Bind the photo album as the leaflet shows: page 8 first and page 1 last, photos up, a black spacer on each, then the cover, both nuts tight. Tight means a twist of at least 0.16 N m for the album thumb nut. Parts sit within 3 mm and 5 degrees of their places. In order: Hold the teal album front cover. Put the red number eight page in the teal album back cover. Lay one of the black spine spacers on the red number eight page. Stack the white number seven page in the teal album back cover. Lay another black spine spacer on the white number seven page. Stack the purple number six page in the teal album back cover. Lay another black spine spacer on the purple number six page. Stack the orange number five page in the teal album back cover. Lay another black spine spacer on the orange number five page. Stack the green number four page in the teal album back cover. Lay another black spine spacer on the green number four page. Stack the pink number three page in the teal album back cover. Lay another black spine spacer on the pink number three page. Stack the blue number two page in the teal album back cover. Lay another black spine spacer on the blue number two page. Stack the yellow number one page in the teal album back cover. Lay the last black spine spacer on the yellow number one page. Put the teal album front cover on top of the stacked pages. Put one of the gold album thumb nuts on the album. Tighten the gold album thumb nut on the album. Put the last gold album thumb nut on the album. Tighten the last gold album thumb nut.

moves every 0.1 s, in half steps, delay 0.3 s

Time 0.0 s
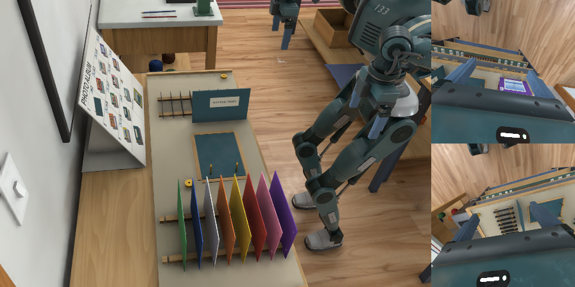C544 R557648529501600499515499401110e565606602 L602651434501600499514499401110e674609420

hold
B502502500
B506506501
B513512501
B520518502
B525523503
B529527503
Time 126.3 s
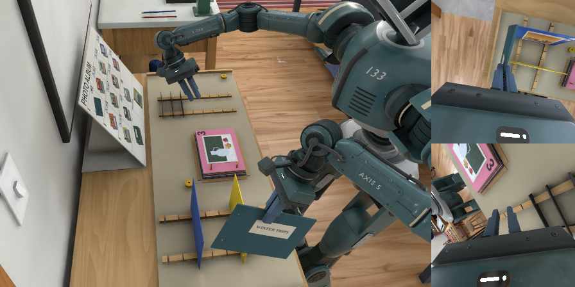C544 R490699513543587475412547512018e534644557 L536664364466592480482515597004e612626329

R465514536514468544500
R470518530511472538500
R481526520509482525500
R489530509506490515500
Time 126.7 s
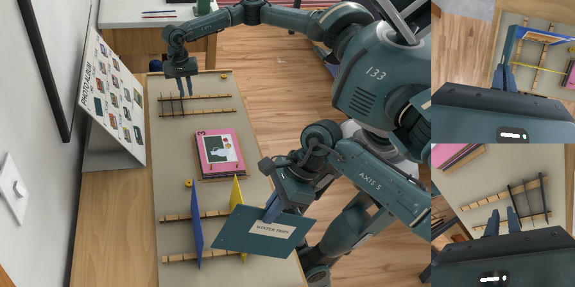C544 R482702521512599494401512491018e538641563 L536664364466592480482515597004e612626329

R495522503
R500510502
hold
hold
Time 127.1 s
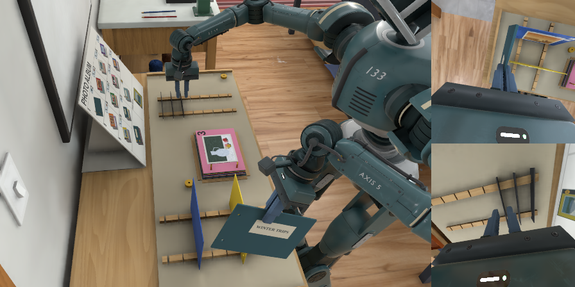C544 R479708524500600500402500481018e540642565 L536664364466592480482515597004e612626329

hold
R500510500
R500522500
R500530500
R502530502
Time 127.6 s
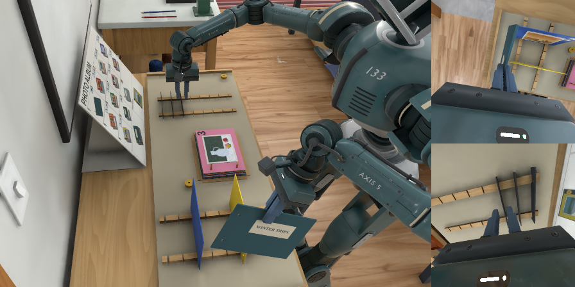C544 R479708524499600500402499481018e540642565 L536664364466592480482515597004e612626329

R502520500
R500508500
R500502500
hold
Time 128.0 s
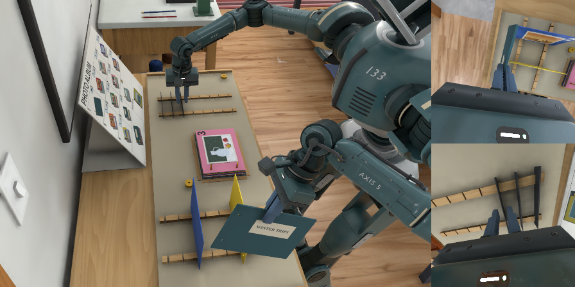C544 R479714525500600500402500482018e540644565 L536664364466592480482515597004e612626329

R500500500500500500482
hold
hold
hold
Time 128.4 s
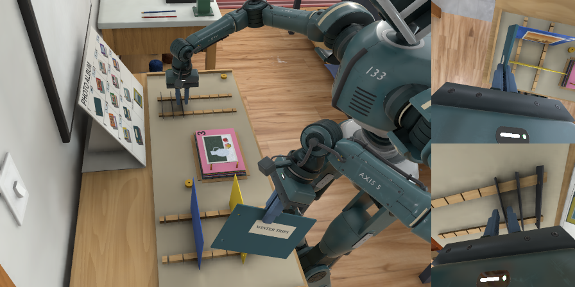C544 R479715524500600500402500482017e540644565 L536664364466592480482515597004e612626329

hold
hold
hold
hold
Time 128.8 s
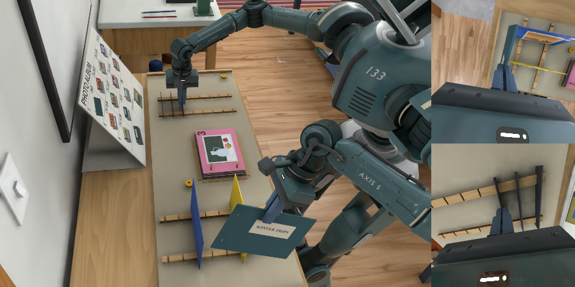C544 R479715524499600500402499482001e540644565 L536664364466592480482515597004e612626329

R502482500
R503462496498502498500
R510448485495508493500
R516448470492518487500
R527464449487530478500
R536482432480540471500
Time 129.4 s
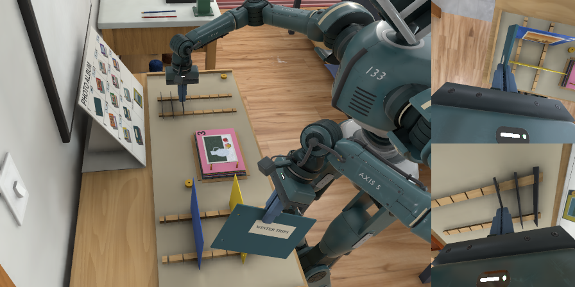C544 R480708523502600498401501485001e540642565 L536664364466592480482515597004e612626329

R541492423478546469500
R541496421476546466500e492510487
R543496419476546466500
R543494421476548466500
